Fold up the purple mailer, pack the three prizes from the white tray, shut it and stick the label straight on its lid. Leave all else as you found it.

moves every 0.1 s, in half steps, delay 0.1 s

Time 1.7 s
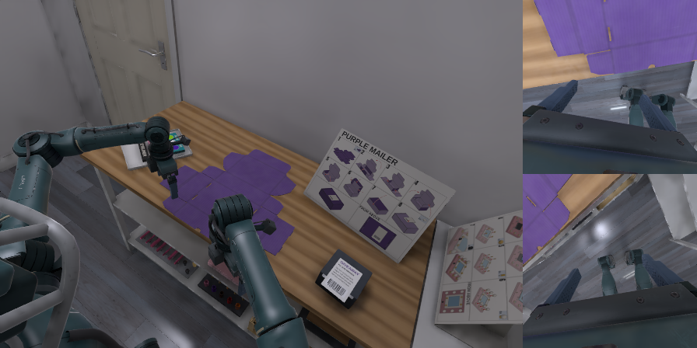C543 R493658334500600500557500418110e520613264 L436673414500600500557500418110e365629394

hold
R500494500 L500494500
R500480500e500482500 L500480500e500482500
R500464500e500464500 L500464500e500464500
R500456500e500456500 L500456500e500456500
R500458500e500458500 L500458500e500458500
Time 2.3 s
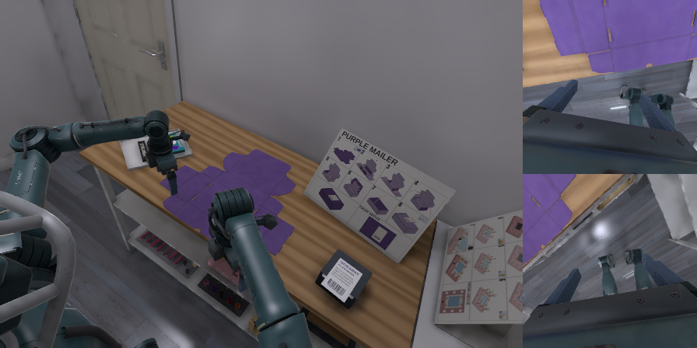C543 R493652334500600500557500418110e520609264 L436668414500600500557500418110e365625394

R500466500e502462499 L500466500e500460500
R500482500 L500482500
hold
L500502500
hold
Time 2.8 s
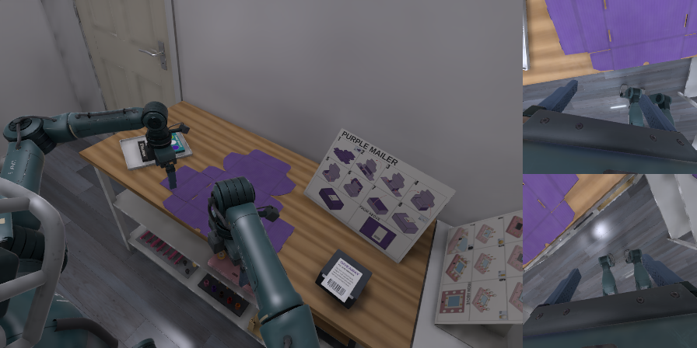C543 R493647334500600500557500418110e520602264 L436662414500600500557500418110e365617394

hold
hold
B502502502
B506507507
B511514513
B516520518
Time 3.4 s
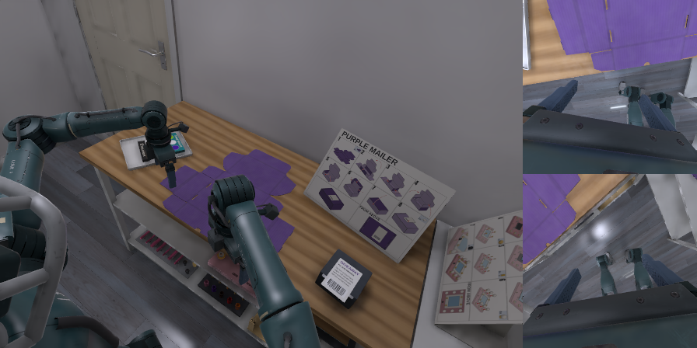C543 R493646336500600500558500419110e520602266 L435662415500600500557500418110e364618395

B520525523
B523530527
B526533530
B528535532
B528536533
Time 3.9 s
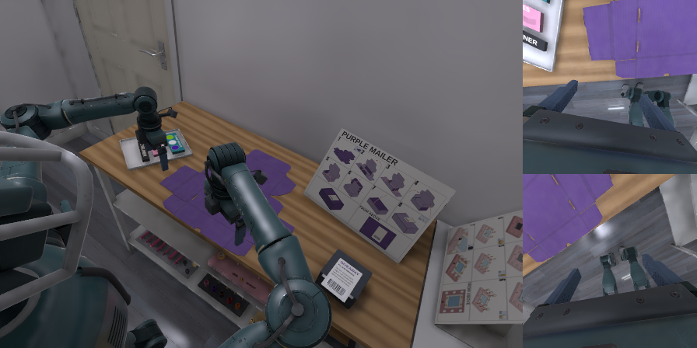C543 R487647361500600500565500424110e521602294 L423662435500600500564500424110e354618409

B528536533
B527534532
B525531529
B522528526
B518524522
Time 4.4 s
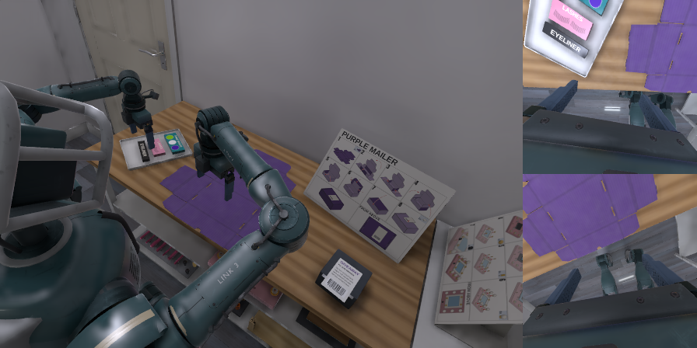C543 R476647393500600500574500433110e517602331 L403662459500600499573499432110e338618424

B514518517
B510512512
B505506506
hold
hold
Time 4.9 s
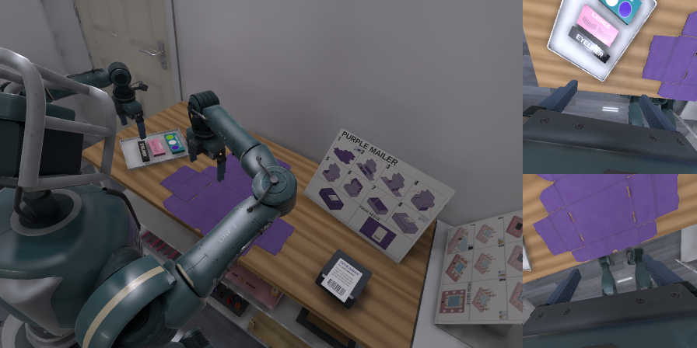C543 R469647408500600500578500437110e514602348 L393662469500600499577499436110e329618431

hold
hold
hold
E490500
E465499
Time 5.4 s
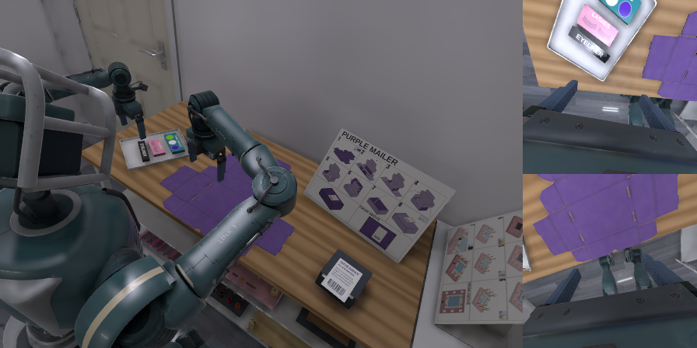C543 R469647408500600500578500437110e514602348 L393662469500600500577500436110e330618431

E432498
E407498
E399498
E413498
E444499
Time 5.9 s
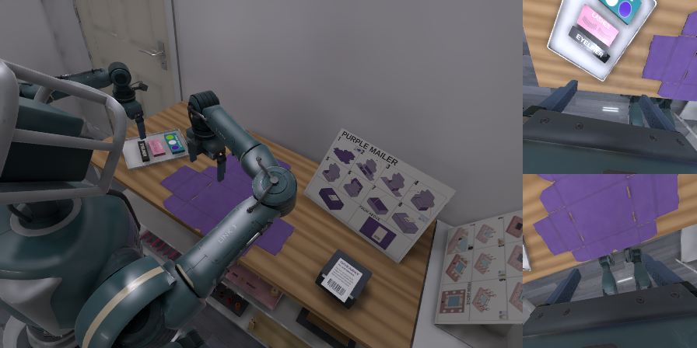C543 R469647408500600500578500437110e514602348 L393662469500600500577500436110e330618431

hold
hold
hold
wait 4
R497500500
R493502500499504506500
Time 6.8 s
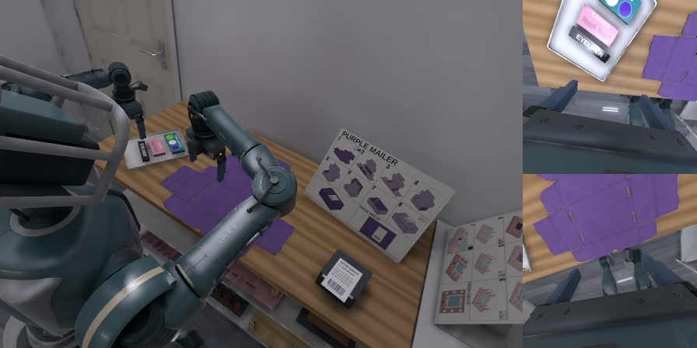C543 R469647408500600500578500437110e514602348 L393662469500600500577500436110e330618431

R483502500500508510500
R474502498499514516500e502498496
R464502498498518521500e502496496
R457500498497522527500e505500497
R450496498493526532500e505502497
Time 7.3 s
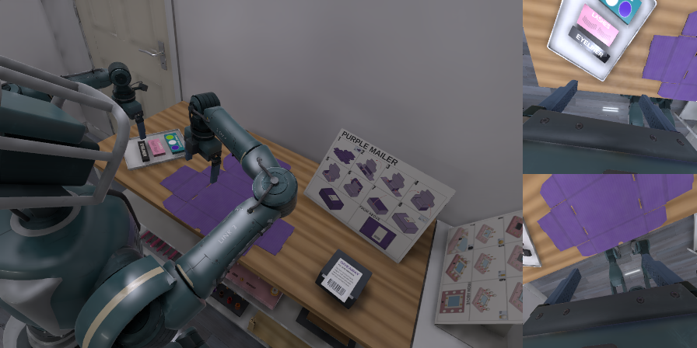C543 R464647407489599499571507430110e515602347 L393662469500600500577500436110e330618431

R443492499489532537500e505504497
R435484501485540542500e507504493
R431476502483544546500e507504495
R431466507477548550500e508506494
R432456511470554555500e510506493
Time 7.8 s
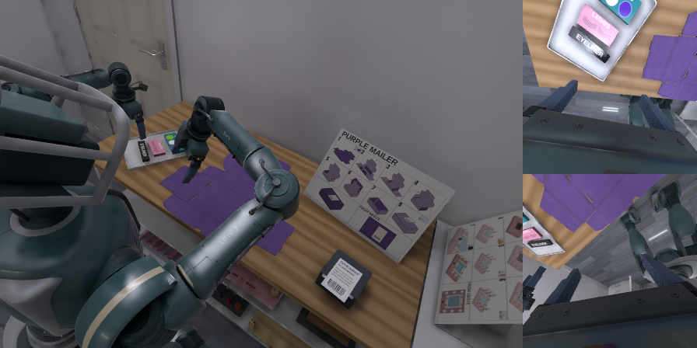C543 R446643407450587499534518408110e516603346 L393662469500600500577500436110e330618431

R435446519464558557500e508506494
R442436526456560560500e510506490
R454426535447564564500e510506490
R467420547441566568500e512506489
R484418558433566571500e511508492
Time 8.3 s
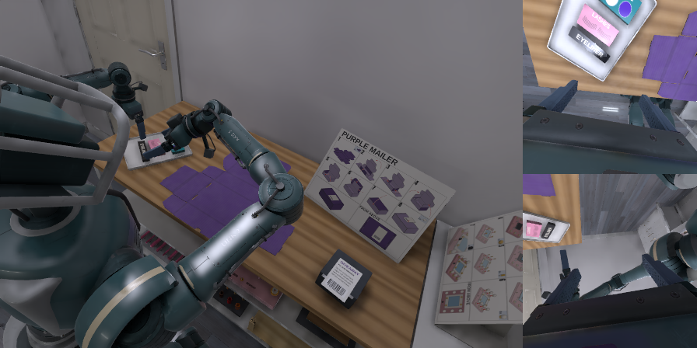C543 R431628413416554509481486403110e518604345 L393662469500600500577500436110e330618431

R504422568425566574500e511510492
R526428579420564578500e510508490
R548440586415564581500e510508490
R569456591412562584500e512508489
R589480592410562587500e512508489
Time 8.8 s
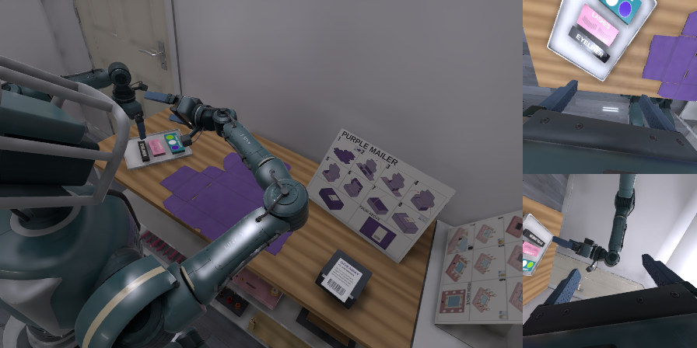C543 R434608433411508544473412462110e521606342 L393662469500600500577500436110e330618431

R609504590411564589500e512506486
R625530581414566590500e512508486
R636554566415570588500
R645580547419572583500
R647596522425572574500
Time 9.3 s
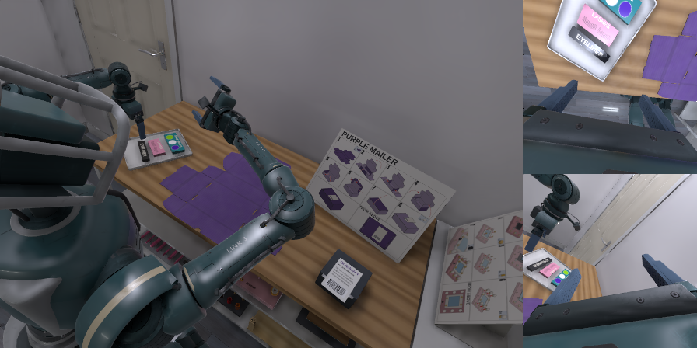C543 R464612455451505587553422534110e524607339 L393662469500600500577500436110e330618431

R643608495428570565500
R633610470434568556500
R624608450437566546500
R611608432439560538500
R596600418441554531500
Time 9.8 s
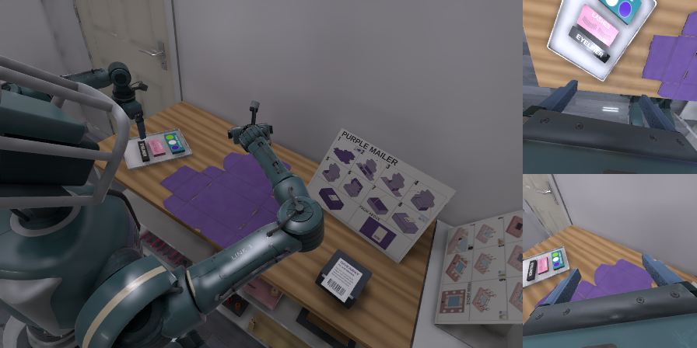C543 R502640452497550587599488511110e528608333 L393662469500600500577500436110e330618431

R581592407443546527500
R569582400447540522500
R557572399451534520500
R545562400452528519500
R536552404457524518500
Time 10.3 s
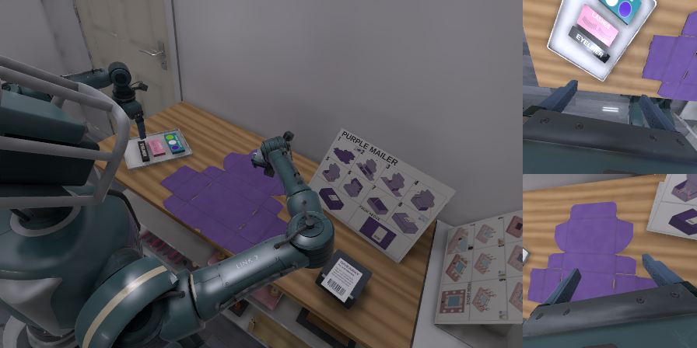C543 R523664427509587549595508468110e532611326 L393662469500600500577500436110e330618431

R527542410461518515500
R519534419466514514500
R512526430470512513500
R510520442474508511500
R506514452480506509500
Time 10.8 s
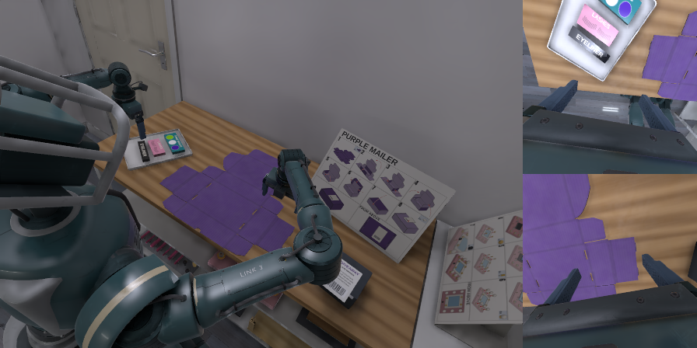C543 R530675404501599515586507450110e535614321 L393662469500600500577500436110e330618431

R504508463486504508500
R503506476491504504500
R502504489494502502500
hold
hold
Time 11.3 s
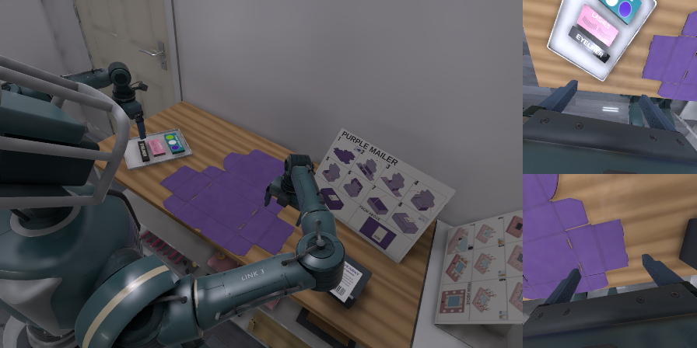C543 R531677396496600503584505446110e536615319 L393662469500600500577500436110e330618431

L541514489499496498490
L583530476499494498500
L601536471499492498500
L600534472498492497500
L598534473498492497500e572482530
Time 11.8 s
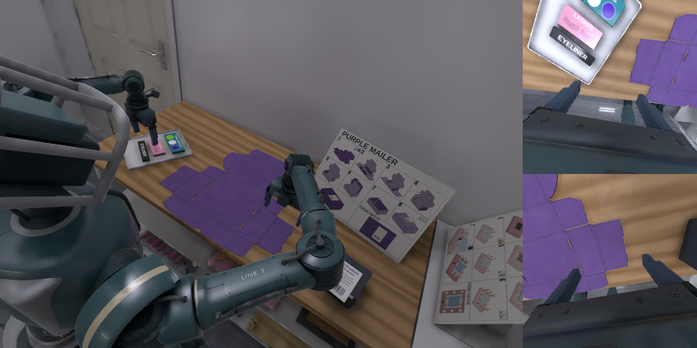C543 R531677396496600503584505446110e536615319 L407667465501600499579499439100e338615436

L598534473499492496500e574482526
L600534472499492496500e578490524
L591532473498492497500e577496519
L557520484e548496510
L518508495500498497500
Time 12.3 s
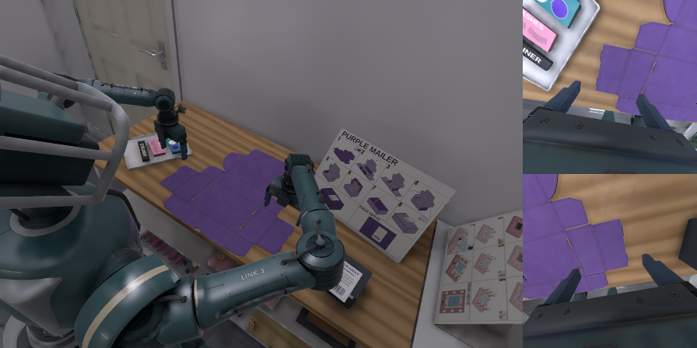C543 R531677396496600503584505446110e536615319 L434676457504600497584496446100e359612443

L500500500
hold
R500508500500500500490 L500506500
R499546498 L497546500
R496588498 L494590502
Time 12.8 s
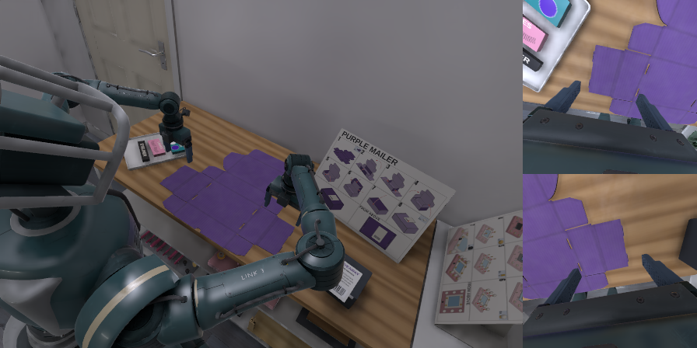C543 R531678396496600503584505446105e536615319 L436678457505600498584495446100e361612443

R494610499 L494610502
R493608497500498500500 L496606501e515534507
R496584498 L496584498
R500556500 L499556498
R500528500 L500528500
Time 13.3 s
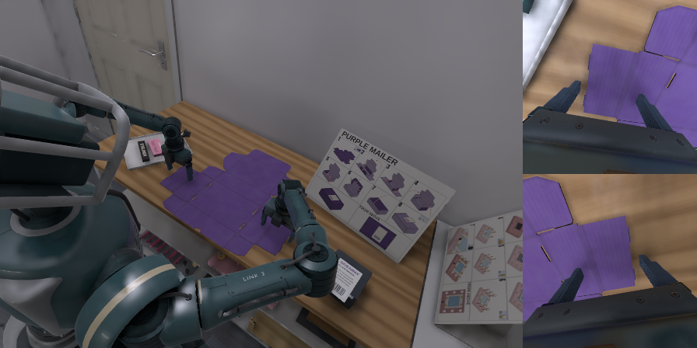C543 R530703395496600502584505447100e536627321 L435703457504600498584495446100e364621445

hold
hold
R497502502 L504498499
R492500506 L509496496
R487500509 L514496492
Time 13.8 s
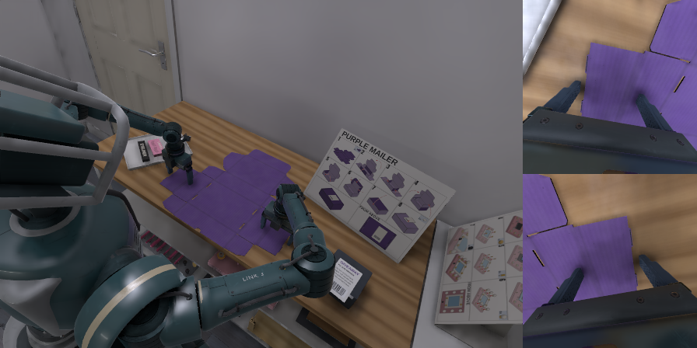C543 R530706395497600502584504447100e536629322 L435706456504600498584495446100e365622445

R484498509 L511494492
R489486505 L508486494
R492472503502500503500 L507472495498500497500
R497458502509500513500 L505460497492500489500
R493452505516500523500 L507454495484500477500
